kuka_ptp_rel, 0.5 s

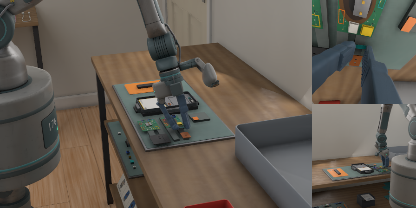R joints -16 49 115 -74 17 162, 550 74 33, 25 -22 -94, 94 28 19, 18. Torso joints 232. Base. Camera 574 -1356 706, -7 92 -39, 100 6 -4

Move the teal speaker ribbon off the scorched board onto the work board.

PTP_REL {A1 -0.05, A2 0.19, A3 -0.04, A4 -0.13, A5 0.03, A6 0.20}
GRIP(21.0)
